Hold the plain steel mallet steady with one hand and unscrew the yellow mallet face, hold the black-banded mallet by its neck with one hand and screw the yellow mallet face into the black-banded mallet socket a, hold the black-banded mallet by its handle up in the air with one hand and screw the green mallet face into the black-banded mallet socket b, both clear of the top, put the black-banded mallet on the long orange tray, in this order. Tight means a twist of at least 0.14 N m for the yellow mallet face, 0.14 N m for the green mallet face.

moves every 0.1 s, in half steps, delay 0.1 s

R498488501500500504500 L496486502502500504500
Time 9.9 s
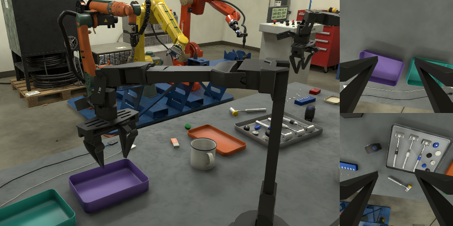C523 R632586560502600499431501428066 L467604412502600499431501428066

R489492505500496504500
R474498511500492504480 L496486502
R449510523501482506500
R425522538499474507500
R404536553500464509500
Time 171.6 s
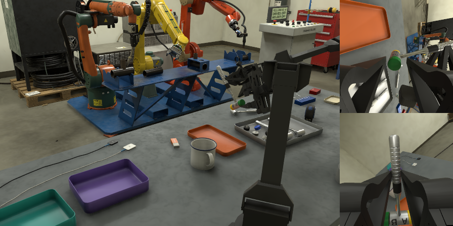C523 R552588546412505453466564569015 L565607524459563566472423557037

L502474508564404392500
L498472510565404393500
L497468508565404393500
L497468508567404392500
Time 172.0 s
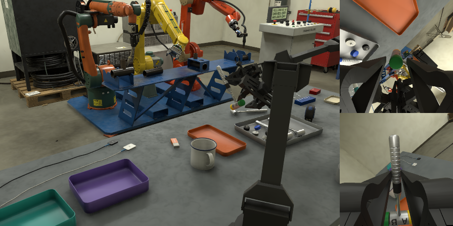C523 R552588546412505453466564569015 L566608523462565565414449500037

L496468506567404392500
L496468504565404393500
L494466501565406393500
L494464501566406395500
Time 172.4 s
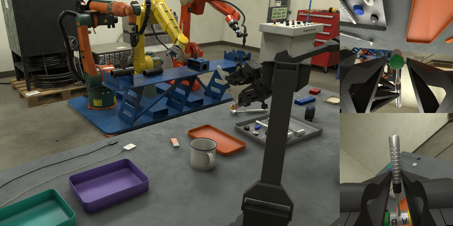C523 R552588546412505453466564569015 L567608524464565567415506448037

L494462501566404395500
L495460503566404395500
L496460502564410401500
L498462501547436429500
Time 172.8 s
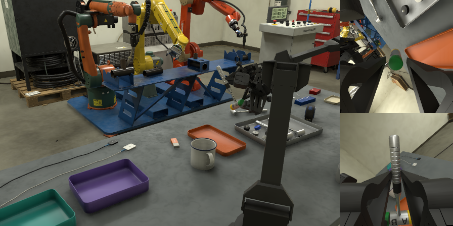C523 R552588546412505453466564569015 L566609525464564568485568429037

L498464501529468461500
hold
L500462500511498495500
hold
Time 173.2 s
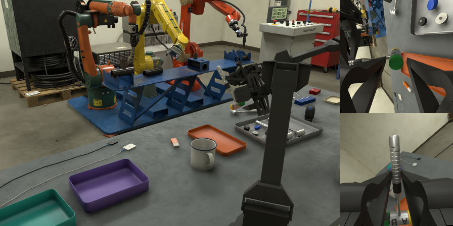C523 R552588545412505453466564569015 L566609525464563569526578443037

L498460501508500498463
hold
hold
hold
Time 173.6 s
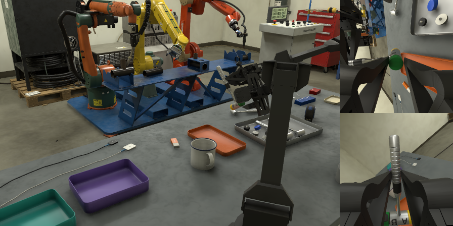C523 R552588545412505453466564569015 L566609525464562569527578444025

L500462500504504504500
L500462500489530532500
L500462500471560566500
L500462500457584589500
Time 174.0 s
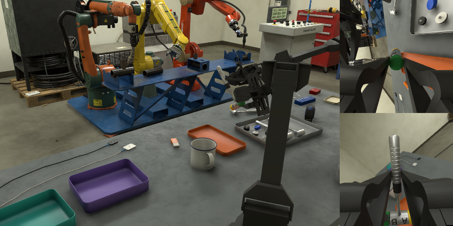C523 R552588545412505453466564569015 L566609525464562569520578440024

L500462500451592599500
L501462502449594599500
L499460503450594601500
L500460504450594601500
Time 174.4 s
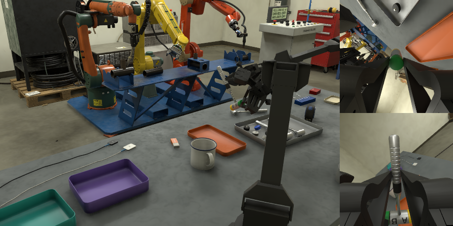C523 R552588545412505452466564569015 L566609524464564568448547428024

L501460506450594601500
L502460508450594601500
L502462508450594601500
L503464510449596604500
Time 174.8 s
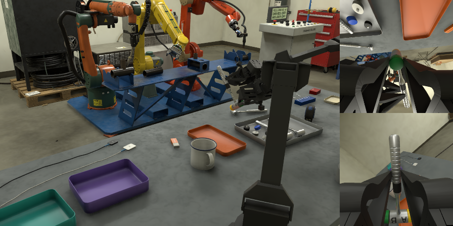C523 R552588545412504453466565568015 L565609523463566566408482466024

L504464512449596604500
L504464512449596604500
L504464512449596604500
L503464510449598604500
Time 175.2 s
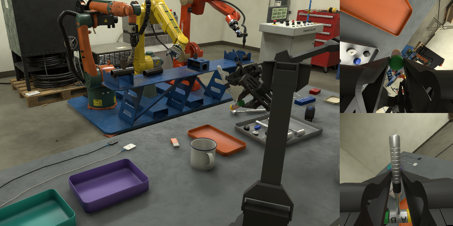C523 R552588545412504453466565568015 L565608523461565565434431529024

L505466511449598604500
L504466509449598604500
L504468509449598604500
L504470507450598606500
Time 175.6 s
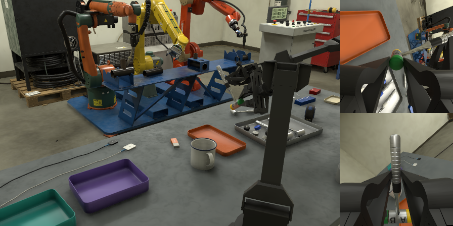C523 R552588546412504453467565568015 L565608524459564565508431572024

L504470507450598606500
L503470505450598606500
L503468505448596605500
L502468504448596605500
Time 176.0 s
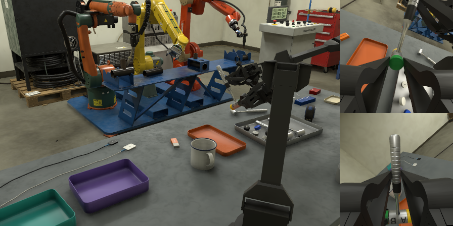C523 R552588546412504453467565568015 L565608524460562568576482562024

L502466504449596604500
L501466502449598604500
L501466502453592598513
L500464500468566570500
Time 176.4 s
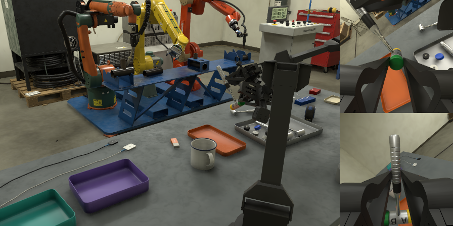C523 R552588546412504453466565569015 L566608525461561569587548507024

hold
hold
L497462499507498496500
L496462500525472465500
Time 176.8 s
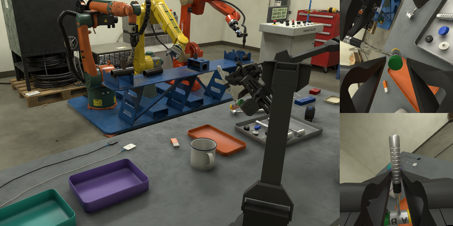C523 R552588546412504453466564569015 L566609525462561570566570474037

L496462500545440433500
L496462502559416408500
L496462502565408398500
L499462503566406395500
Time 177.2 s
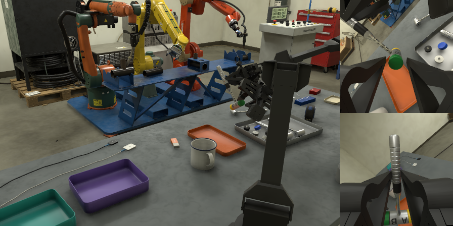C523 R552588546412504453466564569015 L566609525462561569583555497037

L503462505566406395500
L505464506566406395500
L508466507566406395500
L508470507565406393500
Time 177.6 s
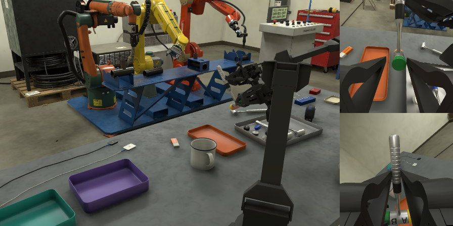C523 R552588545412504453466564569015 L564608524459561568578485561037

L507474505565406393500
L507476505565406393500
L505476506565404393500
L506476508565404393500
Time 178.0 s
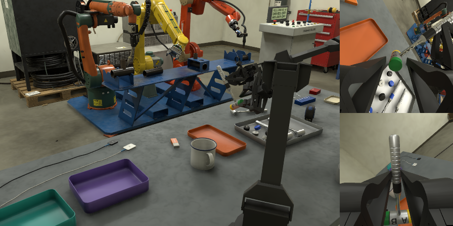C523 R552588545412504453466564569015 L565607524459563566511431572037

L506476508564404392500
L504476507565406393500
L502476508565406393500
L500474509565406393500
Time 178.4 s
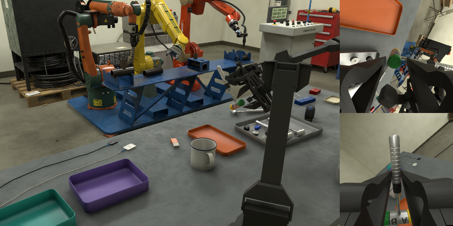C523 R552588545412504453466564569015 L566607524460564566443427538037

L496474506564404392500
L496474504564404392500
L497472504564404392500
L496472502565404393500
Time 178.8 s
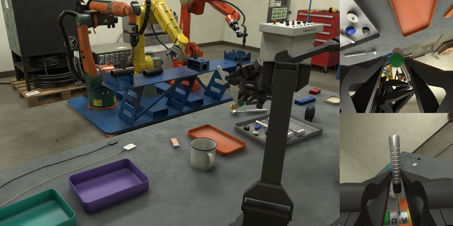C523 R552588545412504453466564569015 L566608524463565567407481467037

L496468500565406393500
L496466500566406395500
L494462501566406395500
L494460501566404395500
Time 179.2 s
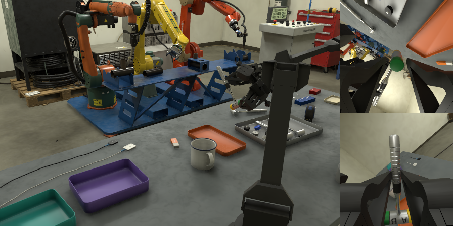C523 R552588545412504453466564569015 L566609525465564568448547428037

L496460500562410401500
L496460500547436429500
L498460501529466461500
hold
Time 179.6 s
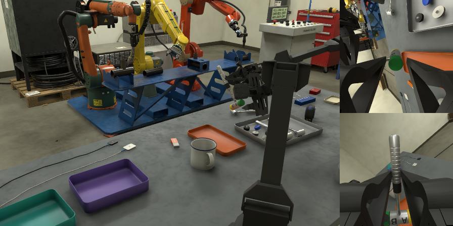C523 R552588545412504453466564569015 L566609525464563569521578440037

hold
L497456499
L494454496510500497463
hold
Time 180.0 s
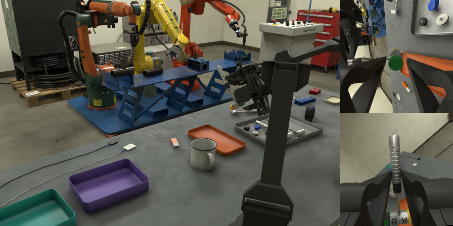C523 R552588545412504453466564569015 L566609525464563569528578444037

hold
L493458499
L494458501506504504500
L495460503489530532500
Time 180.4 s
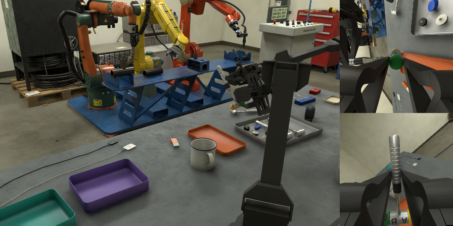C523 R552588545412504453466564569015 L566608524464562569528578444024

L497462504471560566500
L497462504457582589500
L497462504453590598500
L498462505450592601500
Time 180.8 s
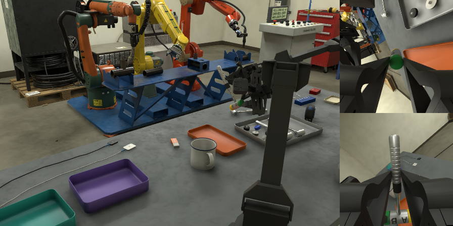C523 R552588545412504453466564569015 L566609524464563569487570429024

L498462505450594601500
L498462505450594601500
L499462507450594601500
L498462510450594601500
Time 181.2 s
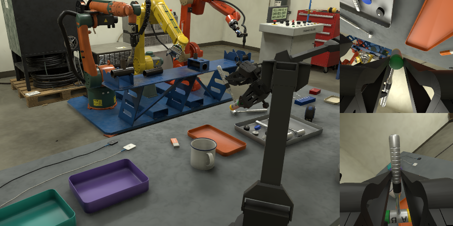C523 R552588545412504453466564569015 L565608523464565567427526436024

L499464512449596604500
L501464511449596604500
L501464511449596604500
L501464511449596604500
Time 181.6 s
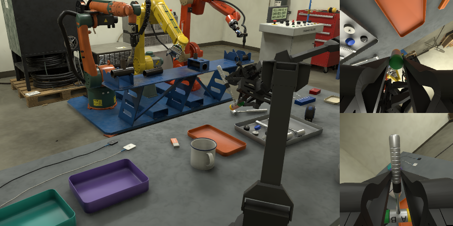C523 R552588545412504453466565568015 L565608523463566565409460488024

L502464513449596604500
L502464513451596603500
L502466513451596603500
L501466511451596603500
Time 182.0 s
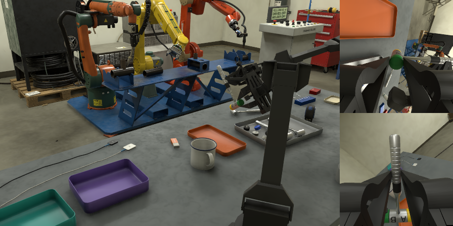C523 R552588545412504453466565568015 L565608523460565565466424556024

L503468510450598606500
L502468508448598607500
L501470506448598607500
L500470504448598607500
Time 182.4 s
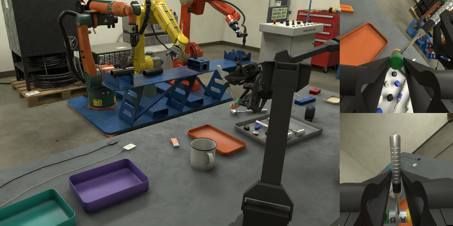C523 R552588546412504453467565568015 L565607524459563566545450574024

L500470504448598607500
L500468504449596604500
L499466503449596604500
L499464503448596602500
